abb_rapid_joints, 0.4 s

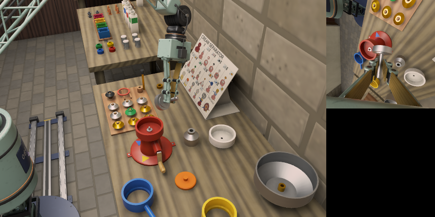R joints -10 48 93 -26 64 -86, 772 -1 218, -27 -45 -85, 86 29 -43, 14. Torso joints 161. Camera 487 -977 974, 20 76 -62, 96 -28 -4
MoveAbsJ [-10.4,48.1,92.5,-26.3,64.2,-85.8], vmax, fine, tool0;
g_MoveTo 14.2;
Set_torso [161.3];

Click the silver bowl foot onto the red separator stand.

MoveAbsJ [-17.6,48.7,102.7,-46.3,69.7,-48.0], vmax, fine, tool0;
g_MoveTo 7.5;
